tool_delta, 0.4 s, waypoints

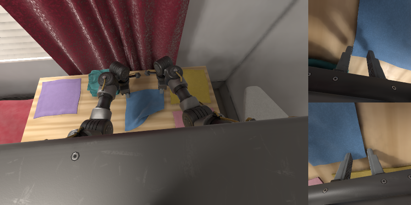R 45 739 420, 0 100 -7, -3 7 100, 34. L -163 740 388, 1 100 -7, 19 -7 -98, 34. Base. Camera 1616, 0 91 40, 100 0 0

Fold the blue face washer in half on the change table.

R499498514500500500500 L500499514501500499500 B500500500
